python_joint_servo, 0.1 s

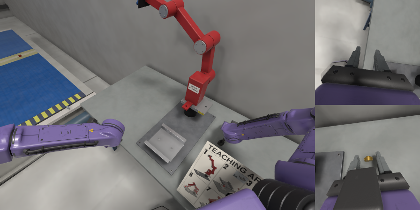R joints 120 69 2 105 -2 60 -56, 428 -579 45, 45 -59 -67, -79 -61 0, 50. L joints 101 25 62 112 -96 -87 -25, 503 75 166, 49 13 -86, 50 -85 16, 42. Torso joints 812. Base. Head -18 48. Camera 125 -25 747, 64 -21 -74, -31 -95 0
right.servo_j([2.101, 1.203, 0.035, 1.837, -0.036, 1.048, -0.971])
right.gripper.move(0.050)
left.servo_j([1.765, 0.440, 1.081, 1.961, -1.668, -1.520, -0.444])
left.gripper.move(0.042)
torso.move(0.812)
base.move(0.000, 0.000, 0.000)
head.move(-0.315, 0.837)

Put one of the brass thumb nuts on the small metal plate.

right.servo_j([2.083, 1.201, 0.047, 1.830, -0.036, 1.045, -0.965])
head.move(-0.312, 0.837)
